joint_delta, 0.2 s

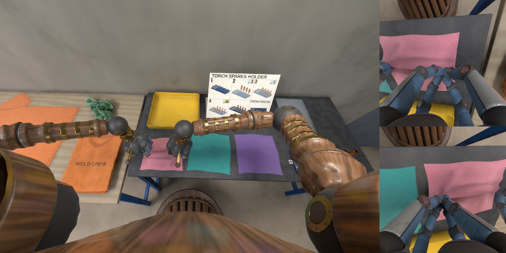R joints 26 60 -111 121 51 -80 58, 399 86 52, 1 17 -99, 73 67 12, 0, tips 0 -10 180, 8 1 183, -2 10 184, -13 2 180. L joints 75 80 -129 132 59 -61 19, 405 264 51, 0 -18 -98, -69 71 -13, 5, tips 0 14 178, 12 3 178, 2 -11 178, -11 -1 178. Torso joints 470. Base. Camera 104 5 848, 51 2 -86, 3 -100 0

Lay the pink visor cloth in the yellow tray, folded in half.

R500500500500500500500499t500517490i471499484m502471484r522498487 L499499500500499500501502t500505500i503500499m499496500r496499500 B500500500
